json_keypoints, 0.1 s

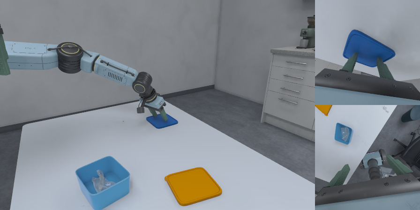R 422 -1 357, 0 0 -100, 0 -100 0, 110. L 570 620 26, 22 41 -88, -89 46 -1, 56. Camera 815 -232 425, -27 89 -36, 96 28 -3
{"right": {"points": [421.9, -0.7, 477.3, 421.9, 64.4, 357.4, 421.9, -65.6, 357.3]}, "left": {"points": [543.5, 570.0, 132.2, 536.7, 637.0, 25.9, 604.2, 602.1, 26.7]}}

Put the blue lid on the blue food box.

{"right": {"points": [421.7, -0.5, 477.4, 421.8, 64.6, 357.5, 421.7, -65.4, 357.4]}, "left": {"points": [543.4, 570.3, 125.3, 536.7, 637.0, 18.8, 604.2, 602.1, 19.8]}}
